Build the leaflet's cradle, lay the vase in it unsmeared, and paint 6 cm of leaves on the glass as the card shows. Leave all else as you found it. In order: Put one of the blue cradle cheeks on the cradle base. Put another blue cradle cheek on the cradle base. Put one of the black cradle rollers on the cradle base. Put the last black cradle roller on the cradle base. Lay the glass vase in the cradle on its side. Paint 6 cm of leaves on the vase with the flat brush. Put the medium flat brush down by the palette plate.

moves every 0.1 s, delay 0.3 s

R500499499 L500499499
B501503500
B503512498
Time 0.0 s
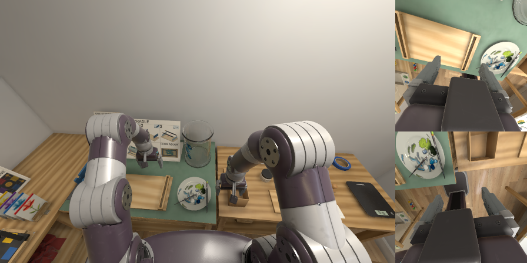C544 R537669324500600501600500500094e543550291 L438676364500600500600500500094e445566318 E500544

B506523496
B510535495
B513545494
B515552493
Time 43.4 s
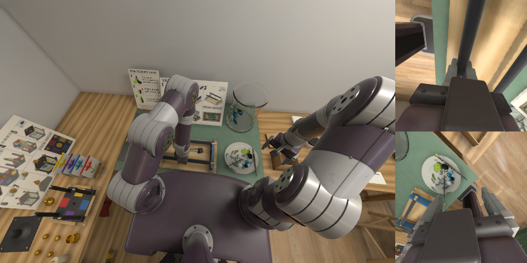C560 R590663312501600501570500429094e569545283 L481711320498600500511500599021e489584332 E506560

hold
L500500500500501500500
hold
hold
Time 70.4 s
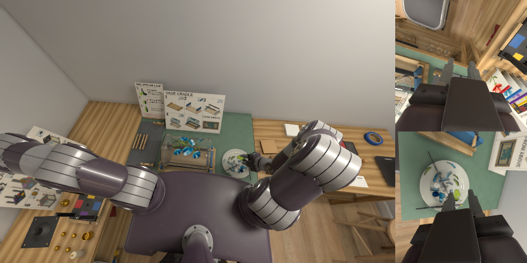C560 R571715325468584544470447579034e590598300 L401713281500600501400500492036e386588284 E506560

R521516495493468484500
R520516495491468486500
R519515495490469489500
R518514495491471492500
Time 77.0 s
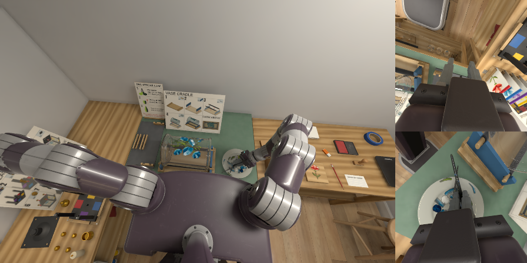C560 R560735323438579494438457566009e594621322 L401713281500600501400500492036e386588283 E506560

R500505500
R500504499
R500503499
R500502499
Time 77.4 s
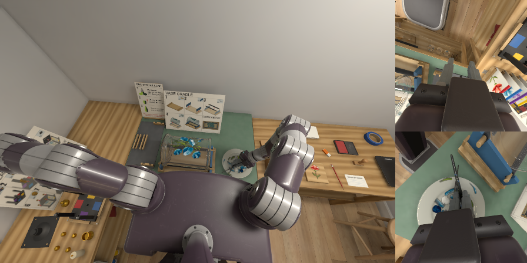C560 R560737323439579493438458566009e593623323 L401713281500600501400500492036e386588283 E506560

hold
R500501499
hold
R499500499
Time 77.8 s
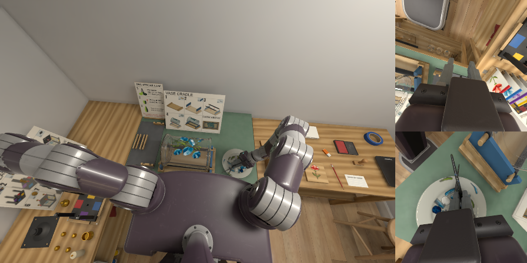C560 R560738323439579494438458566009e593624323 L401713281500600501400500492036e386588284 E506560

R499500499
hold
R499500498
R499501498
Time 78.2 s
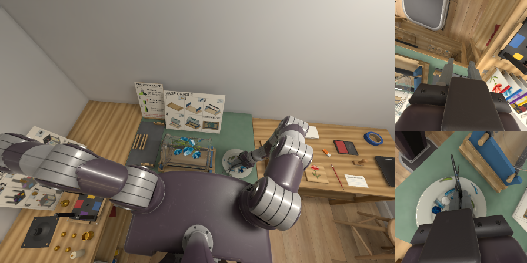C560 R559738323439579493438458566009e593624323 L401713281500600501400500492036e386588283 E506560

R499500499
R500495499
R501490499499501500500
R501490501495505499500
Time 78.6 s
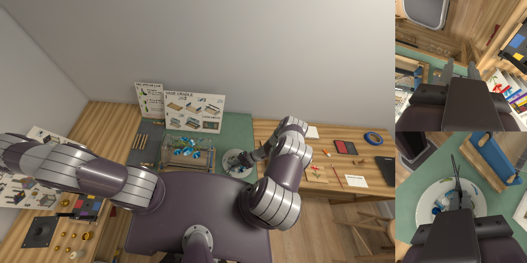C560 R559739323439579493438458566009e592624323 L401713281500600501400500492036e386588283 E506560

R501492503491510498500
R501493505488514496500
R502495506487516495500
R502496506487516495500
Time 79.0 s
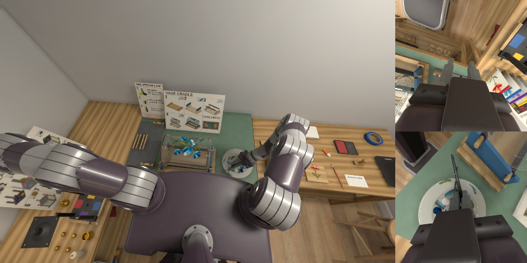C560 R559735323440580493443464574009e592620324 L401713281500600501400500492036e386588283 E506560

R502497505487516496500
R502498506487516495500
R501499505487517495500
R502501505488517494500
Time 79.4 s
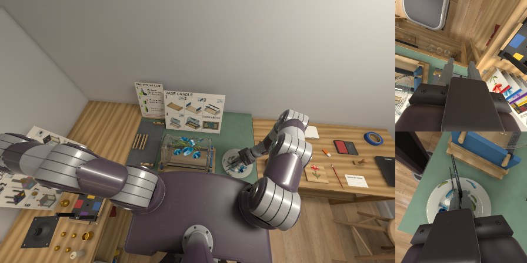C560 R560733326444582491458481589009e590618325 L401713280500600501400500492036e386588283 E506560

R502502505488516494500
R501502505489515495500
R501502505491514496500
R502501503494510497500
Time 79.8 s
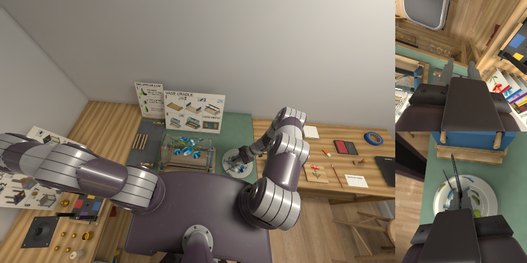C560 R560734329448585488484504599009e587616328 L401713281500600501400500492036e386588283 E506560

R502500501497505498500
R501500500499502499500
R500500499
hold
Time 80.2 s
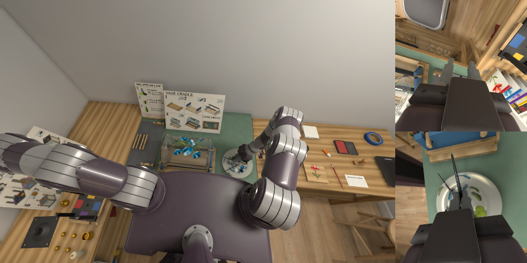C560 R561735330451586487500514599009e586617329 L401713280500600501400500492036e386588283 E506560

hold
R500502500499500501500
R500505500
R500506499
R501506499
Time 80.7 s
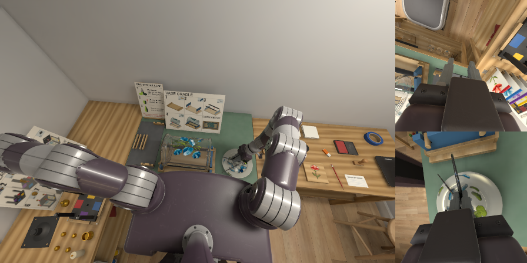C560 R561735330451586487501515599009e585617329 L401713281500600501400500492036e386588283 E506560

R501505499
R500503499
hold
R500501499
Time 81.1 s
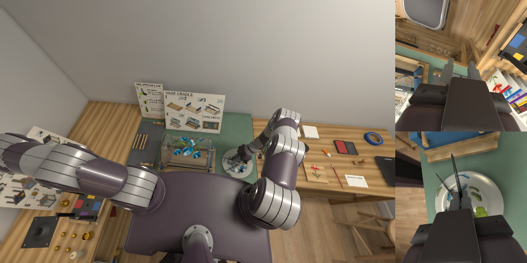C560 R561738331450585486500516599009e585620328 L401713280500600501400500492036e386588283 E506560

R499501499
hold
hold
R500500499
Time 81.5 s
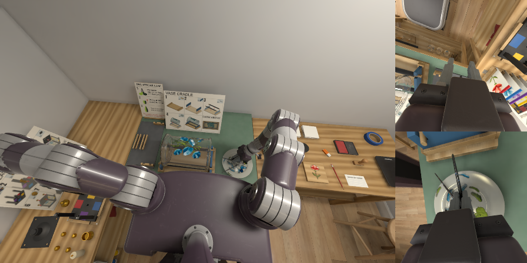C560 R560738331450586487500516599009e585621329 L401713281500600501400500492036e386588283 E506560

R499500499
R499501499
hold
R500499499
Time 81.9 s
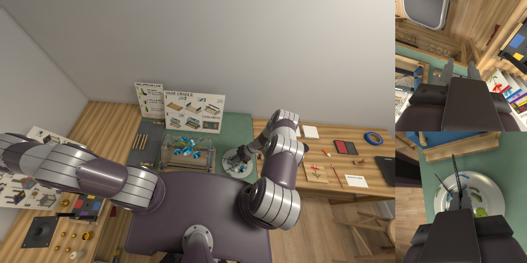C560 R560739331450586487500516599009e585621329 L401713281500600501400500492036e386588283 E506560

R500491499
R500481499501502500500
R499467500502504500500
R498457501503505500500
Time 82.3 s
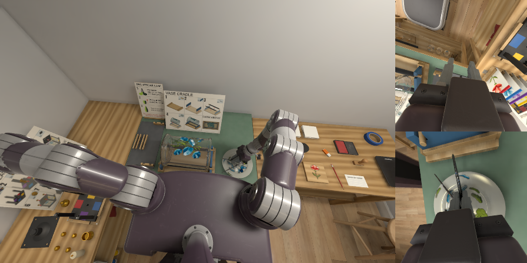C560 R560739330450586487500516599009e585620329 L401713280500600501400500492036e386588283 E506560

R495450501503506500500
R493446501502506501500
R490445501502506502500
R487446501502506502500
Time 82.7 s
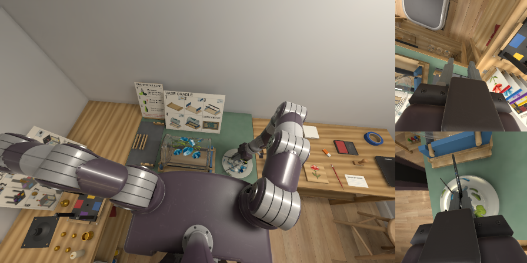C560 R559724331450587493507512599009e585602328 L401713280500600501400500492036e386588283 E506560

R483448501502506502500
R480449502503506502500
R475450502503506503500
R470453502503506503500
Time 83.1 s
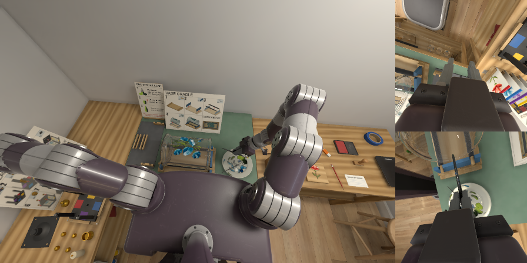C560 R554700332450586502517508598009e580579324 L401713281500600501400500492036e386588283 E506560

R465458503503507503500
R460463504503507503500
R455469504504506503500
R451475504505506503500
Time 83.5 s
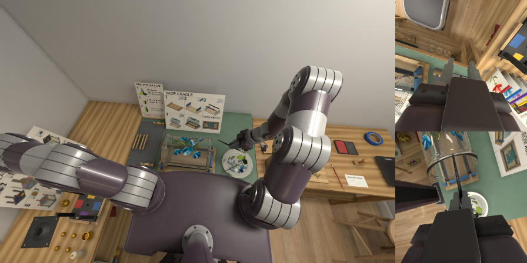C560 R543680333448585511526504596009e569561317 L401713281500600501400500492036e386588284 E506560

R449483504506507504500
R448490504506507504500
R450498504506506504500
R454503504505506505500
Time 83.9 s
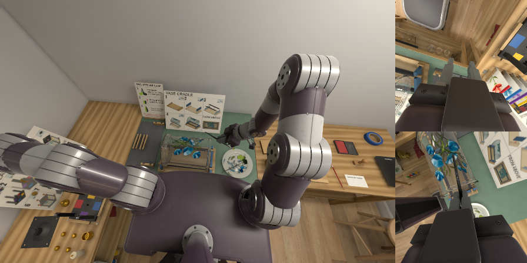C560 R523668336447582521536499593009e551552311 L401713281500600501400500492036e387588284 E506560

R463506504505505505500
R473508502504504504500
R484508501503502503500
R492506500502501502500
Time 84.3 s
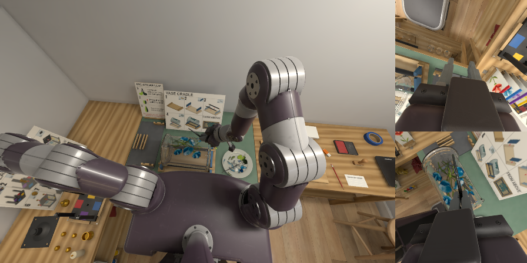C560 R502668337445577532545494589009e536556310 L401713281500600501400500492036e387588284 E506560

R497503500
Re494500506
Re495499506
hold
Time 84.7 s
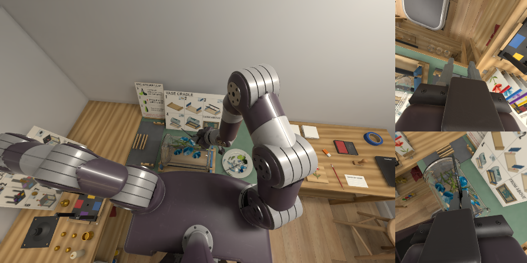C560 R496671338444574537548492588009e531560311 L401713281500600501400500492036e387588284 E506560

hold
R501500500501500501500
R501501500
R501502501501500501500
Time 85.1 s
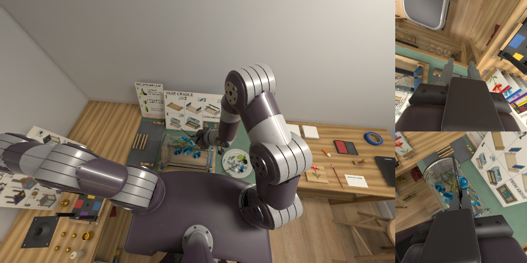C560 R495671338444574537548492588009e530560312 L401713281500600501400500492036e387588283 E506560

R501503500
R501503500
R501502500
R501502500
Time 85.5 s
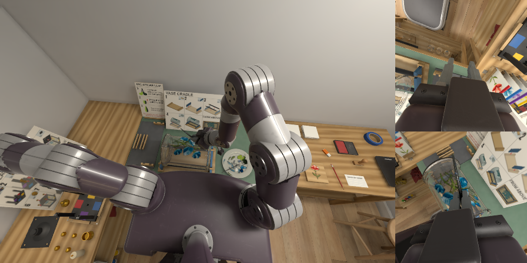C560 R495672339443573538548492588009e530561313 L401713281500600501400500492036e387588284 E506560

R500502499
R498502497501497499500
R496502494502492498500
R494503491503488498500
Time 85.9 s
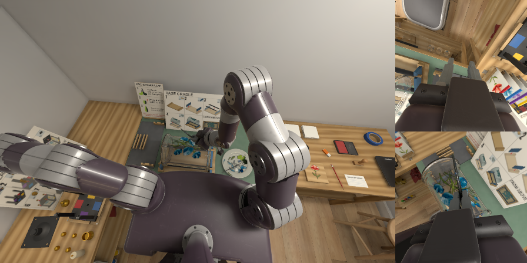C560 R495673339443573538548492588009e530563314 L401713281500600501400500492036e387588284 E506560

R492504489504484497500
R491505487504481496500
R491505485505479496500
R493505483505478496500
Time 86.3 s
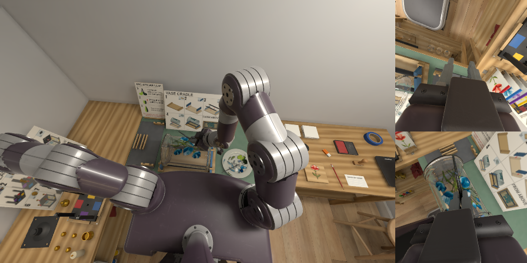C560 R493675336441574533535487593009e529564314 L401713281500600501400500492036e387588284 E506560

R494506482506476495500
R496507481506475495500
R499507481506475495500
R502508481506474494500
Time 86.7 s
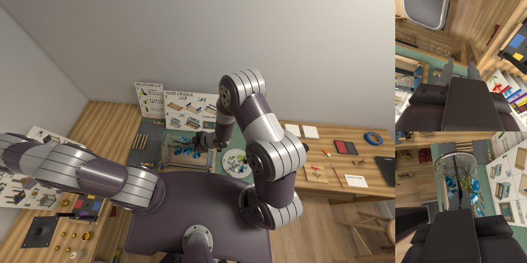C560 R489677330438576519504478598009e527565315 L401713281500600501400500492036e387588284 E506560

R504508482506474494500
R507509483506474494500
R508509485506476495500
R504506493503485497500
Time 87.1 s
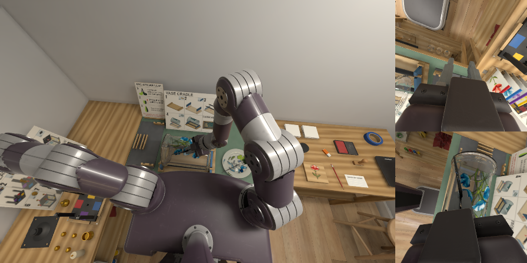C560 R488681322440580503464470589009e526566315 L401713281500600501400500492036e387588284 E506560

R499503500
R498499502500499500500
R500495500
R501492499
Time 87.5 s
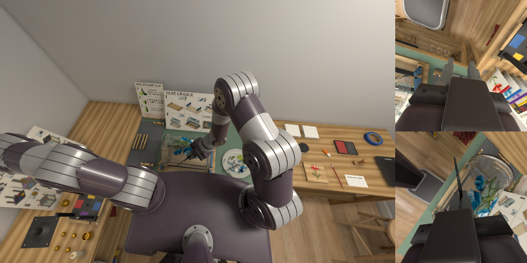C560 R490684317446584493440468574009e525567316 L401713281500600501400500492036e387588284 E506560

R502491500500501500500
R502491505498506501500
R502492510495513502500
R503490516491520504500
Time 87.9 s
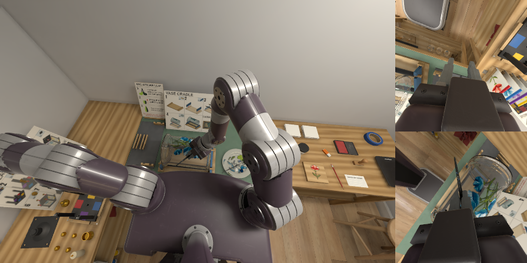C560 R490682318446584492440468573009e525565315 L401713281500600501400500492036e387588283 E506560

R505488521489526506500
R505488523487528507500
R505490524487528507500
R505492524486528507500
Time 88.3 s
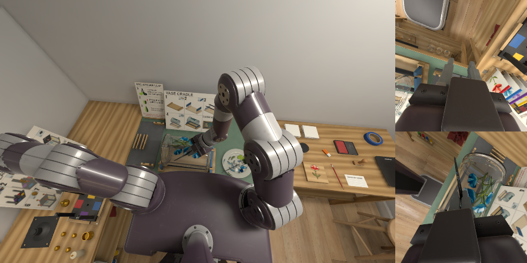C560 R490678324442581497459474588009e530563316 L401713281500600501400501492036e387588284 E506560

R505494524486527508500
R505496523486526509500
R505498523486526510500
R505500520488522509500
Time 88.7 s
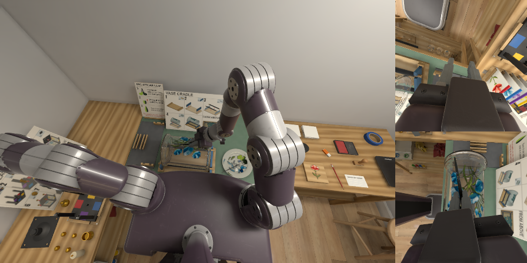C560 R492675333435576506496489599009e534563318 L401713281500600501400500492036e387588283 E506560

R505500516490517507500
R503500510493511505500
R502499504497506502500
hold
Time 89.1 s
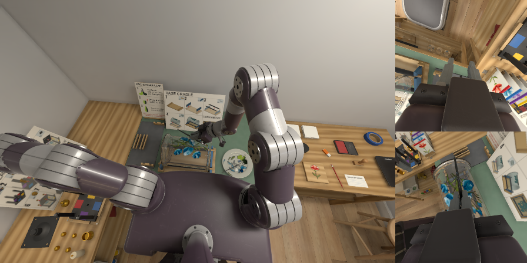C560 R494674343429569516532512594009e538566322 L401713280500600501400500492036e387588283 E506560

R501499499
R501500499500500501500
hold
R501499499500500500500
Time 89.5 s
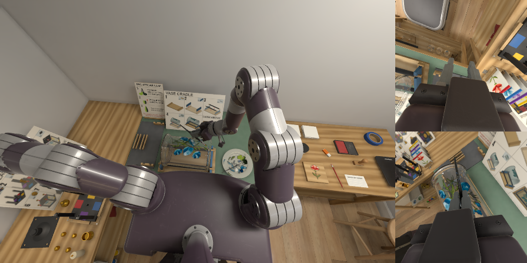C560 R494674346428567519542519589009e539568323 L401713281500600501400500492036e387588283 E506560

R501499499
hold
R501502498499499498500
R501505497498498496500
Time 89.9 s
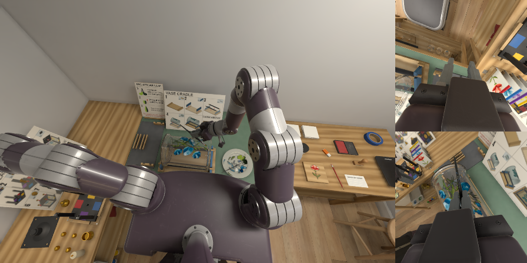C560 R494674346428567519542520589009e539568323 L401713280500600501400500492036e387588283 E506560

R501504498499499497500
R501502499
R501502499
R501502499
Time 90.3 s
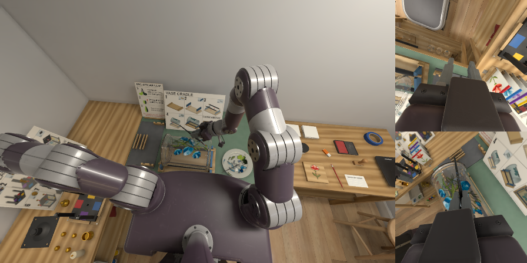C560 R494676345430570517541520589009e538568323 L401713281500600501400500492036e387588283 E506560

R501502499
R500502498500499500500
R498501496501496500500
R496500493503493500500
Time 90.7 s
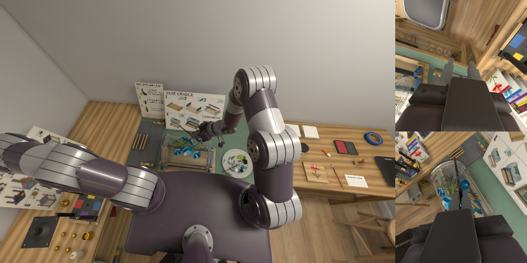C560 R494677345431570517541520589009e538569323 L401713281500600501400500492036e387588283 E506560

R494500489505488501500
R493500486506484501500
R493500484507482501500
R493501483508480501500
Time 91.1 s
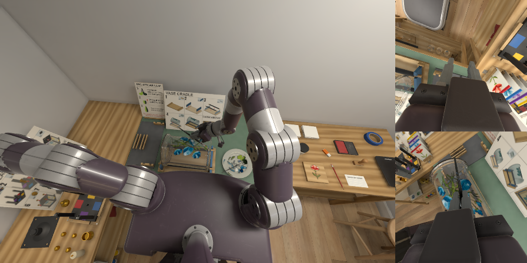C560 R493678343429570513534517592009e537570324 L401713280500600501400500492036e387588283 E506560

R494501481508478502500
R495501480509476502500
R498502480509475501500
R500503479509475501500
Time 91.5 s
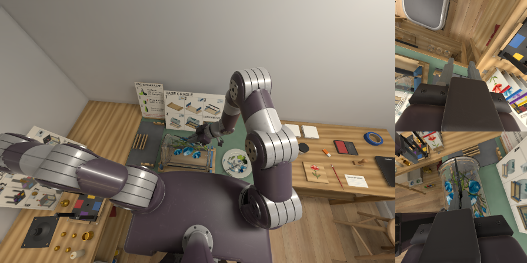C560 R489678337427568500506506600009e535571324 L401713281500600501400500492036e387588283 E506560

R503503480510475502500
R505504480510475502500
R507506481510475501500
R508506484509476501500
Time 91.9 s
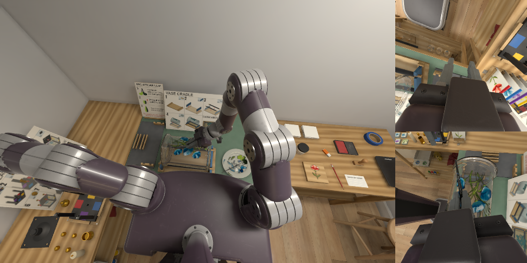C560 R488679328429568483470492595009e534573325 L401713280500600501400500492036e387588283 E506560

R504505492505485501500
R500503499502495500500
R499499501
R500495500500500500500
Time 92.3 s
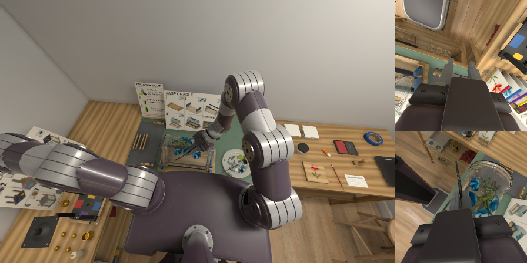C560 R491682321436570468439479577009e533575325 L401713281500600501400500492036e387588283 E506560

R500492499
R501491500500501500500
R502492505497506499500
R502494510493513499500
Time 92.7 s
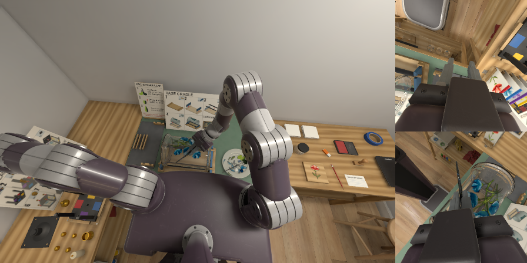C560 R490681322437570468438479575009e532573325 L401713280500600501400500492036e387588283 E506560

R503494517489520499500
R504493522486526499500
R505493524484528499500
R505495524484528500500
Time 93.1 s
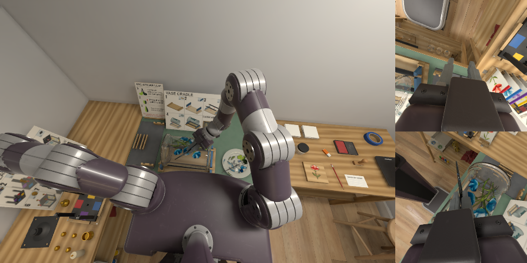C560 R491678325434569471448485584009e535572325 L401713281500600501400501492036e387588284 E506560

R505497524483527501500
R505499525482527502500
R505502525482527503500
R504503524482526504500
